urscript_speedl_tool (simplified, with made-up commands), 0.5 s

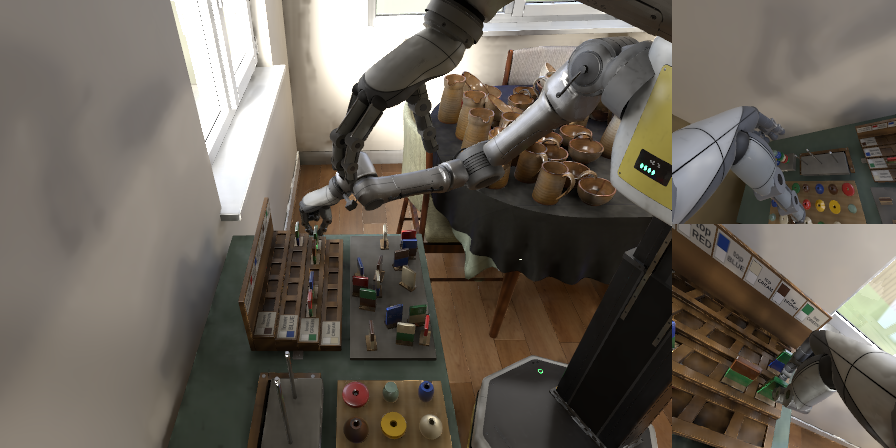R -85 806 947, -5 100 4, -99 -5 14, 0, tips 16 38 134, 19 60 136, 7 48 68, -12 46 61. L 54 289 489, 0 100 0, 91 0 41, 104, tips 9 10 133, 25 -112 135, 6 -113 135, -11 -113 131. Base. Camera 888, -2 64 77, 100 3 0

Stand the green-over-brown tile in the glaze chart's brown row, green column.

right: speedl(in_tool([0.000, 0.000, -0.003, 0.00, 0.00, 0.00]), a=5)
right: rq_move(238)
right: set_thumb([-0.003, -0.010, 0.000])
right: set_index([-0.002, 0.013, -0.001])
right: set_middle([0.000, -0.001, 0.005])
right: set_ring([0.000, -0.002, 0.006])
left: speedl(in_tool([0.000, 0.000, 0.000, 0.00, 0.00, 0.00]), a=5)
left: rq_move(0)
left: set_thumb([0.000, 0.000, 0.000])
left: set_index([0.000, 0.000, 0.000])
left: set_middle([0.000, 0.000, 0.000])
left: set_ring([0.000, 0.000, 0.000])
set_base([0.000, 0.000, 0.000])
